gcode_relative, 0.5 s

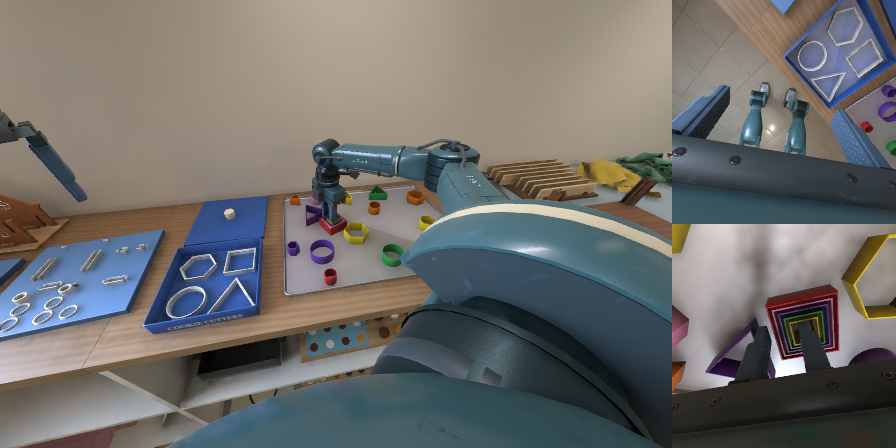R 501 -453 35, -1 0 -100, -99 16 0, 30. L 511 57 323, 0 0 -100, 0 -100 0, 110. Base. Head -46 40. Camera 89 -61 480, 53 -55 -64, -72 -70 0

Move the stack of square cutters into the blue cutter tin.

T1 G91 G1 X0.1 Y-0.1 Z-2.9 A0.0 B0.0 C0.0 S8.4
